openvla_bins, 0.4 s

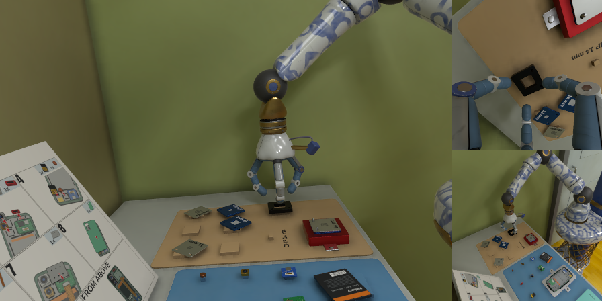R 123 104 781, 10 97 21, -88 18 -43, 57, tips 0 -36 139, 32 18 138, -32 18 138. Camera 1126, -11 -97 -21

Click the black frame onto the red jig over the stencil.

129 130 129 128 130 128 103 128 128 128 128 128 128 128 128 128
